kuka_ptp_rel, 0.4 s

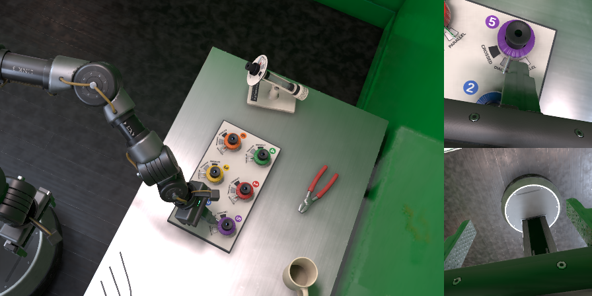R joints 131 -3 -106 93 -69 40 -173, 457 21 326, 0 0 -100, 0 -100 0, 110. L joints 93 20 -124 59 -38 -7 -43, 788 266 66, 58 1 -82, 2 -100 0, 0. Torso joints 731. Camera 836 -121 1521, -6 38 -92, 91 39 10

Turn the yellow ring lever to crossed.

R: PTP_REL {A1 -0.05, A2 -0.18, A3 -0.18, A4 -0.38, A5 -0.01, A6 0.13, A7 -0.25}
L: PTP_REL {A1 5.58, A2 10.11, A3 1.40, A4 16.10, A5 -6.35, A6 -7.61, A7 6.87}
